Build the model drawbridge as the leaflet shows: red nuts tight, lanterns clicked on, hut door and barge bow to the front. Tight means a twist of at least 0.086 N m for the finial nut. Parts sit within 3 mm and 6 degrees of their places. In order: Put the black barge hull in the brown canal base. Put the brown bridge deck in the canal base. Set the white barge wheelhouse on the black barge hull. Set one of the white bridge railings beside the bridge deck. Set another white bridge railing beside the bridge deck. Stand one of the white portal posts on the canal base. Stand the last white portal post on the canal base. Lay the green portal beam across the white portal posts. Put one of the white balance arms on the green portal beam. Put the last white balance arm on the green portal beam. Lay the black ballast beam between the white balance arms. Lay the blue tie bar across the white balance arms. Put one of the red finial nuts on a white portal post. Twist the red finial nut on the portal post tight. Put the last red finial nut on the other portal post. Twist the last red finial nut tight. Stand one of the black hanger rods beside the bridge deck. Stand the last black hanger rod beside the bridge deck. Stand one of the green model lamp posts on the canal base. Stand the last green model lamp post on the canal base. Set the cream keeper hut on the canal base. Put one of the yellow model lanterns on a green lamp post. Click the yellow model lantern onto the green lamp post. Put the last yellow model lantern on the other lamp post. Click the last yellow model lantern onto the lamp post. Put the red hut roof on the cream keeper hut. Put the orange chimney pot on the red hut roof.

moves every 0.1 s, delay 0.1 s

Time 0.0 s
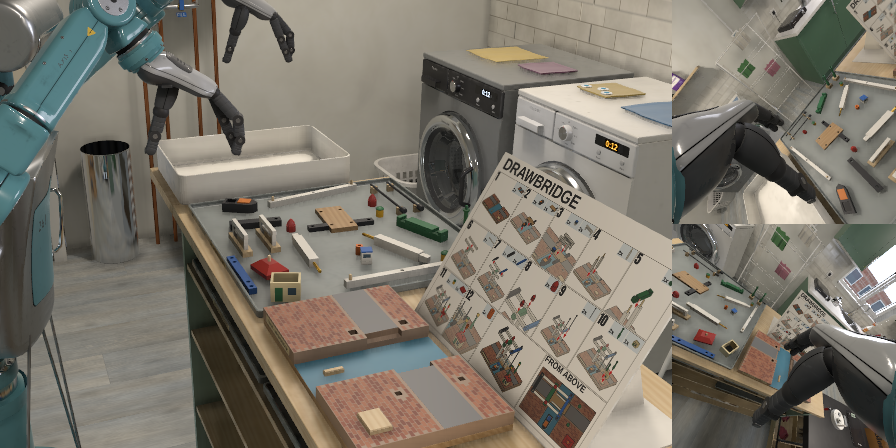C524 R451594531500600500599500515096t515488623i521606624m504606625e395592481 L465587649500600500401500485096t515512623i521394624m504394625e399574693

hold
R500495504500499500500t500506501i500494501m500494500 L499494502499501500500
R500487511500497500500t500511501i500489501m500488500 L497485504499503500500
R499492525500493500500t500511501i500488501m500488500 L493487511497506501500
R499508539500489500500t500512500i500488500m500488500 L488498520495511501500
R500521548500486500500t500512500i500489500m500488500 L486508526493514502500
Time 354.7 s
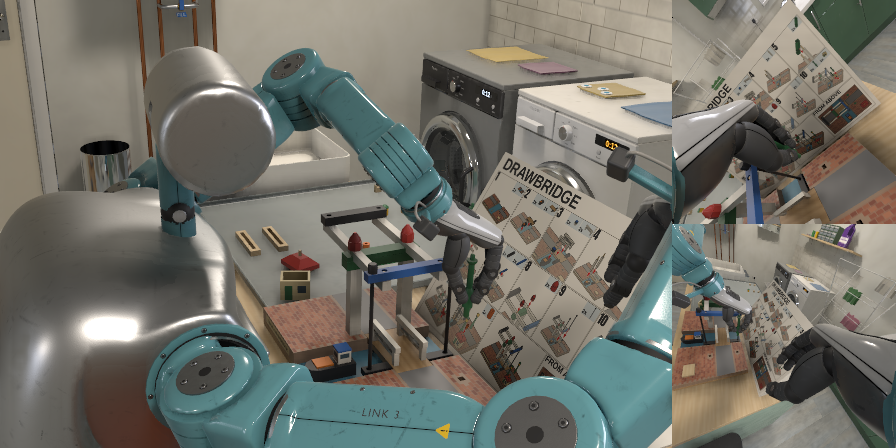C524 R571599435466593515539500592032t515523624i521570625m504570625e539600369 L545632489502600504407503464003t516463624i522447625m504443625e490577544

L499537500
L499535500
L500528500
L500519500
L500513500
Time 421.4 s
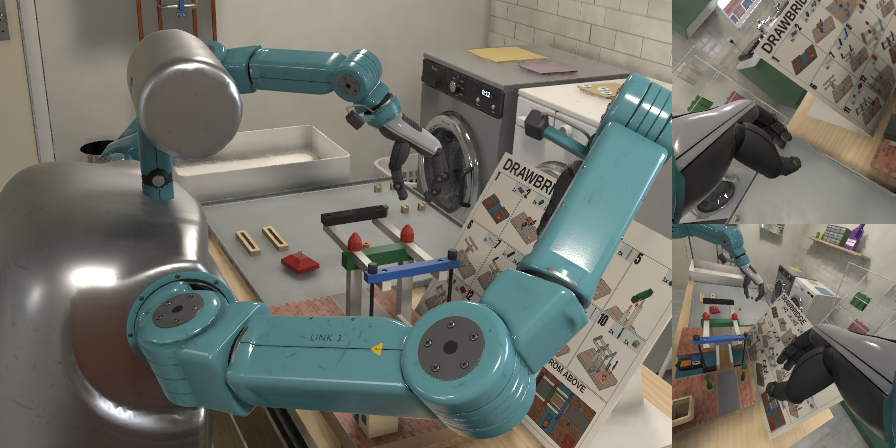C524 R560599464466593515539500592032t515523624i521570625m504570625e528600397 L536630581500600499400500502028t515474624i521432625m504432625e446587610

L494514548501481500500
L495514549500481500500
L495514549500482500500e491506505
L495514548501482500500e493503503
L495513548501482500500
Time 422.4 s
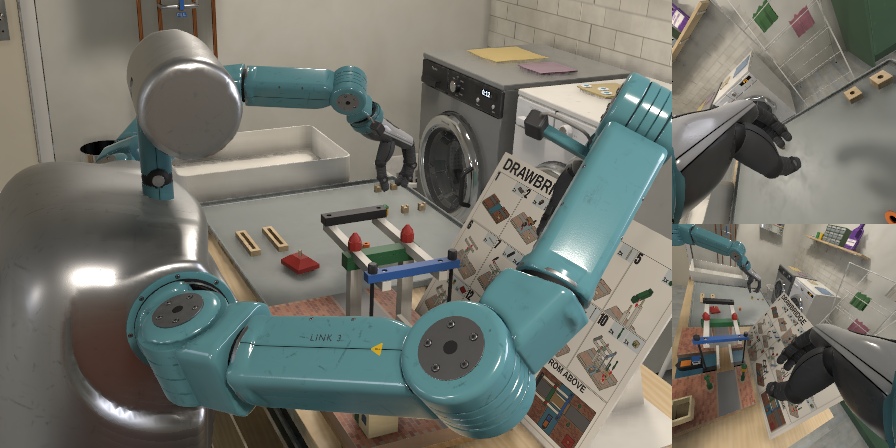C524 R560599463466593515539500592032t515523624i521570625m504570625e528600397 L531645634500600500422500437028t515474624i521432625m504432625e439596616

L495515546501483500500e511506499
L497521534500488500500e510508499
L499525519500493500500
L500524508501497500500
L500517502
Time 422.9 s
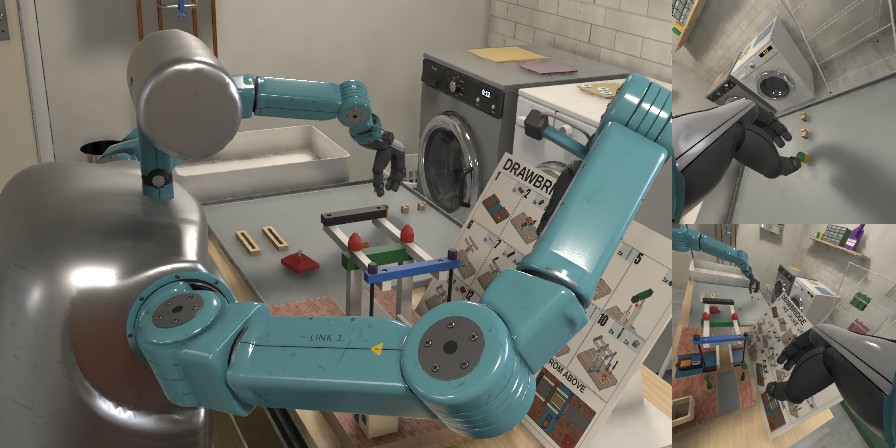C524 R560599464466593515539500592032t515523624i521570625m504570625e528600397 L530656652500600499439499421028t515474624i521432625m504432625e444600616

L499509500
L500503499
hold
hold
hold
L500508500
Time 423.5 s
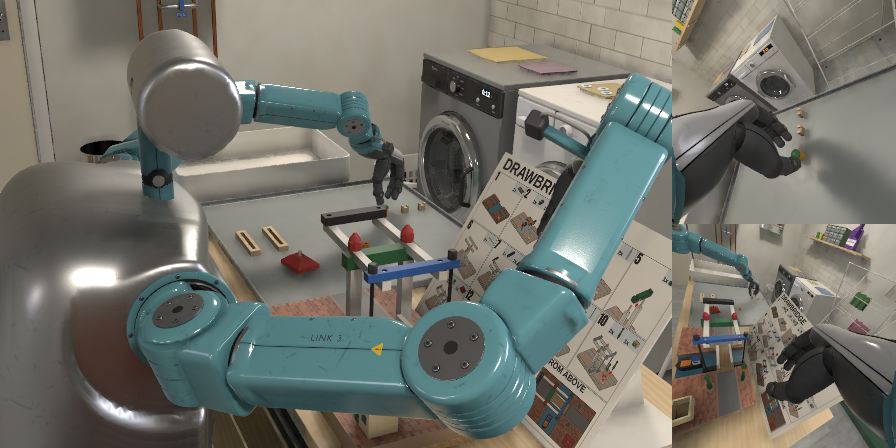C524 R560599463466593515539500592032t515523624i521570625m504570625e528600397 L530660652500600500439500421028t515474624i521432625m504432625e444602616

L500516500500499500500
L500517500
L500512499
L500506499
L500502500
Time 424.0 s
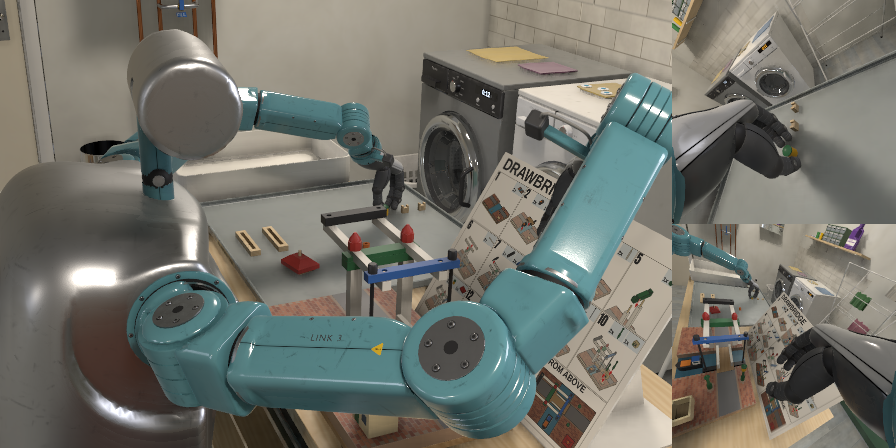C524 R560599464466593515539500592032t515523624i521570625m504570625e528600397 L530666652500600500439500421028t515474624i521432625m504432625e445604616

hold
Lt500497500i500503500m500503500
Lt500495500i500505500m500505500
Lt500495500i500505500m500505500
Lt500495500i500505500m500505500
Lt500496500i500505500m500505500
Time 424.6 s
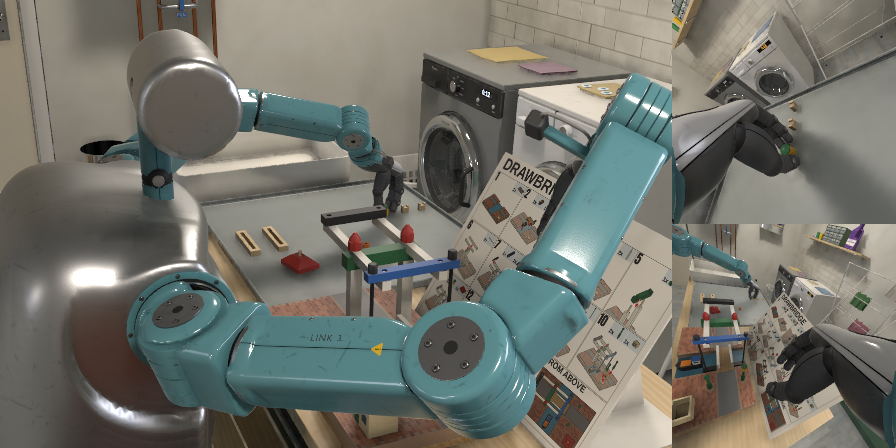C524 R560599463466593515539500592032t515523624i521570625m504570625e528600397 L530666652500600500439500421019t515470624i521436625m504436626e445605616

Lt500496500i500505500m500506500
Lt500496500i500505500m500506500
Lt500500499i500506500m500501500
Li500506500m500500499
Lt500496499i500502499m500503499
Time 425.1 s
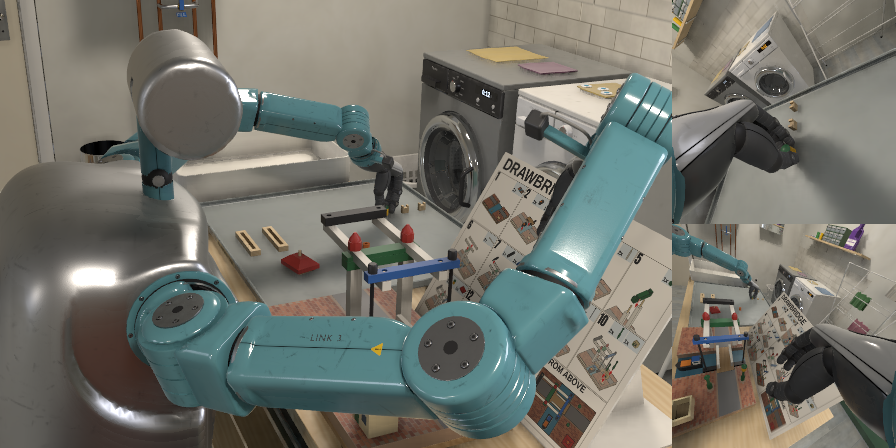C524 R560599463466593515539500592032t515523624i521570625m504570625e528600397 L530666652500600500439500421010t515467625i521443626m504442626e445604616

Lt501489498i499503498m500505498
Lt501487498i499503498
L500499500t501487497i499505498m500505498
L500495500i500506498m500506498
L500489500
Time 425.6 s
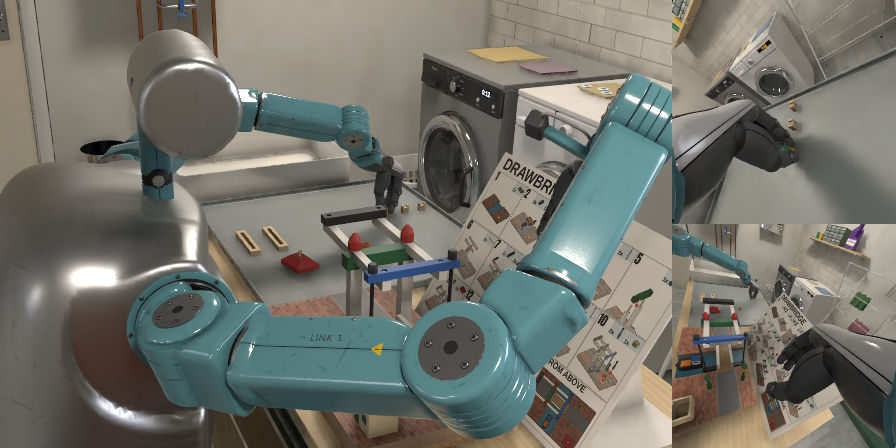C524 R560599463466593515539500592032t515523624i521570625m504570625e528600397 L530666652500600500439500421007t516465625i521444625m504442626e445604616

L500487500m501507497
L500489500
L499494501
hold
L500499500
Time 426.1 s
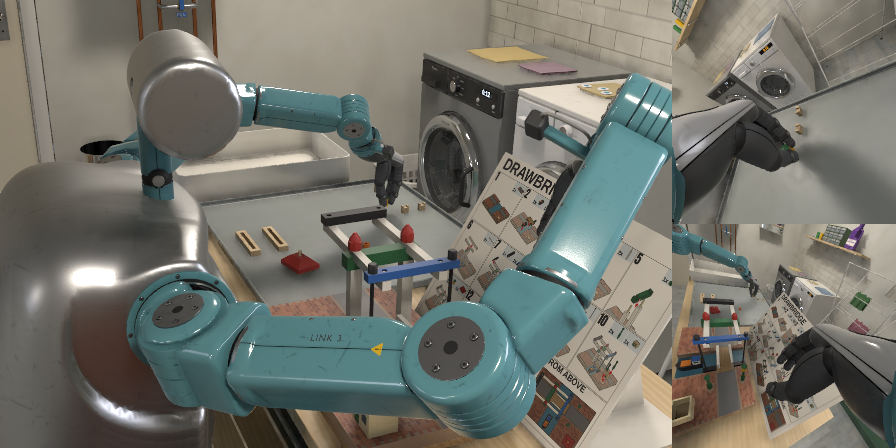C524 R560599463466593515539500592032t515523624i521570625m504570625e528600397 L530661652500600500439500421006t516465625i521446625m504442626e444603616

hold
hold
hold
L500486500t499489496
L500470499
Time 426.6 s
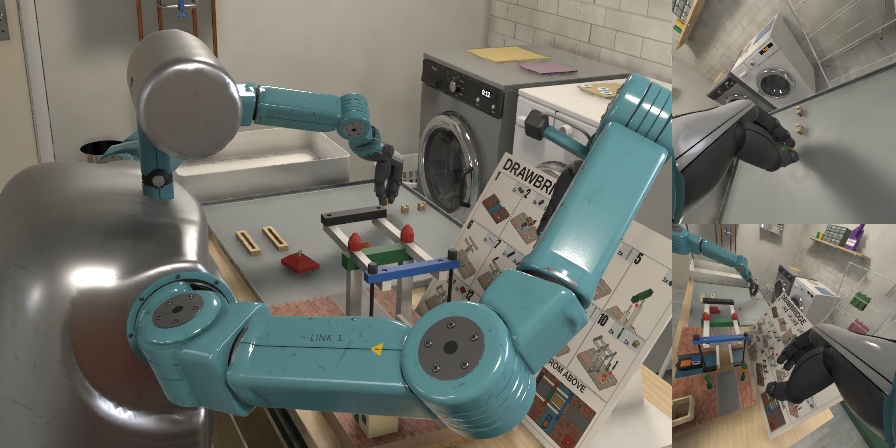C524 R560599464466593515539500592032t515523624i521570625m504570625e528600397 L530660652500600500439500421006t516465625i521446625m504442626e444603616

L500457495500502500500
L500452488500505500500
L499455476500509501500
L499463465500512501500e489482497
L499474456500515500500m500508496
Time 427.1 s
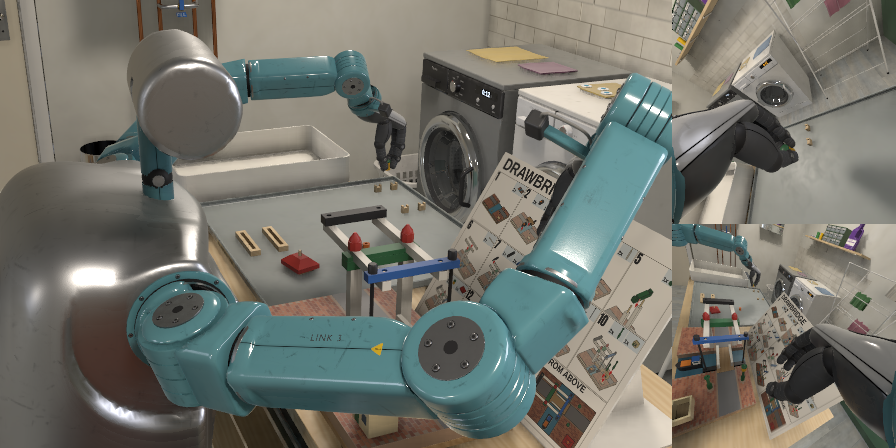C524 R560599464466593515539500592032t515523624i521570625m504570625e528600397 L530637644500600500432500427006t516465624i521446625m504442626e441596615

L498484450500518500500t499487496i499505498
L498488448500519501500t499486495i499506497m501509496
L498490448500519501500t500485495i499507497m501509496
L499490447500519501500e495492498
L499490447500518501500i500505498
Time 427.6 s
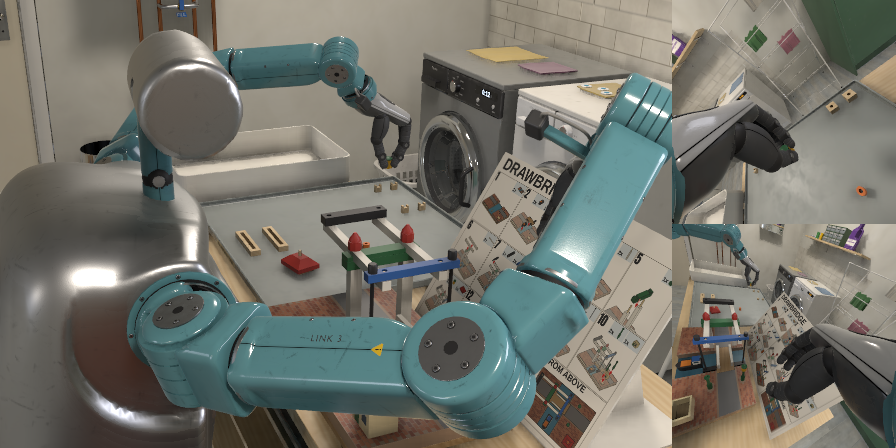C524 R560599463466593515539500592032t515523624i521570625m504570625e528600397 L528629617500600502411501454005t516465624i521447624m504442626e435592616

L499490447500518500500
L499491447500519500500
L499490447500519501500
L498489447500519501500e509489493
L498490447500519500500t499487496i499504499e510488492
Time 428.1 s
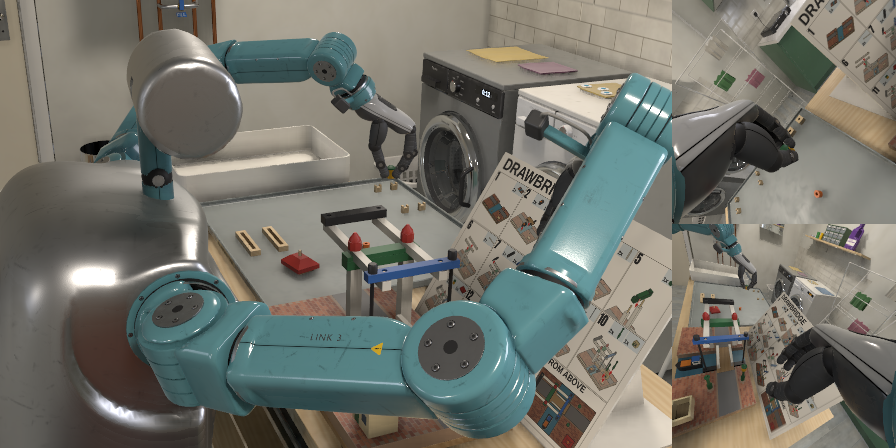C524 R560599464466593515539500592032t515523624i521570625m504570625e528600397 L527623588500600504401500487005t516465624i522447624m504442626e436588614

L499490448500519500500t499486495e512490492
L499490448499518501500t499485495i499505498m501510495e515491491
L499490448499518501500t499487496i499504499m501509496e517490489
L498490448500519500500t499489497i500503499e518489487
L498490448500519500500t498490497m501508496
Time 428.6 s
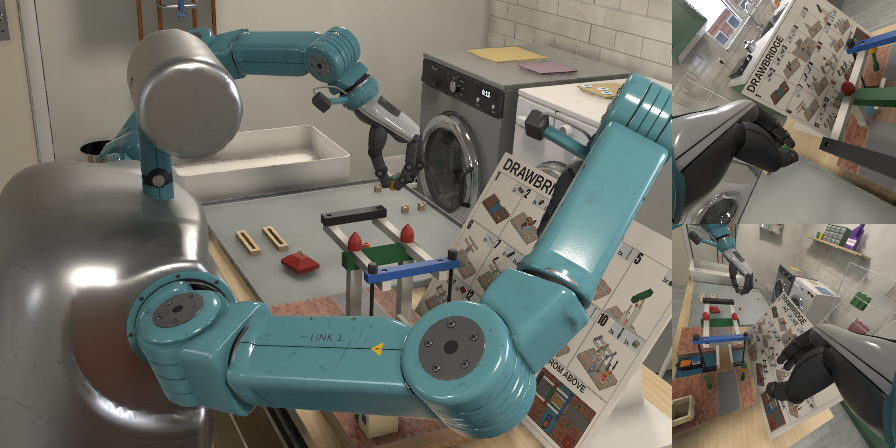C524 R560599464466593515539500592032t515523624i521570625m504570625e528600397 L525618560501600504403500522006t515465624i521446625m504442626e443581608

L498490447500519500500
L499490447500518501500t499488496
L499490448500518501500e524490478
L499490448500519500500t499489496i499502499e524491477
L498489448500519500500m500509496e525493475
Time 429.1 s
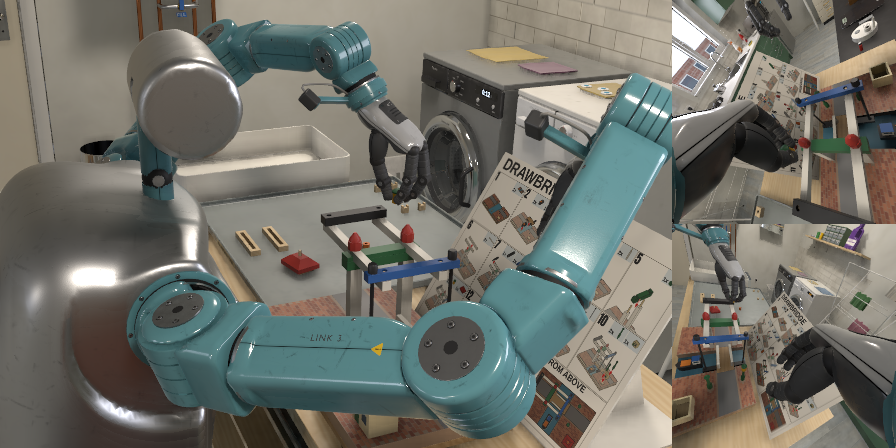C524 R560599463466593515539500592032t515523624i521570625m504570625e528600397 L524612531501600505416498555006t515465624i521446625m505442626e456576598

L498490448500518500500e526494472
L498491448500518500500e526496470
L499490448500519500500e526498467
L499491448500519500500i500503499e525499464
L498495449500518500500
